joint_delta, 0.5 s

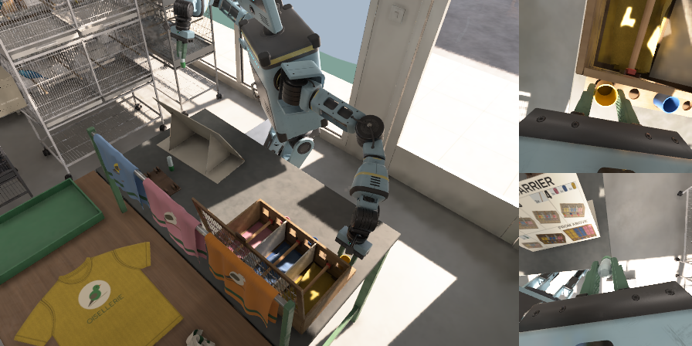R joints 138 67 -107 123 105 -82 20, 396 -283 364, 22 16 -96, 58 -82 0, 21. L joints 106 125 -121 69 108 -53 -32, 18 810 77, 20 9 -98, 50 -86 2, 37. Torso joints 496. Base. Camera 515 1390 1242, -20 -67 -72, -96 29 0

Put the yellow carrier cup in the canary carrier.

R500500500500500500500496 L507498493491502500493497 B500500500
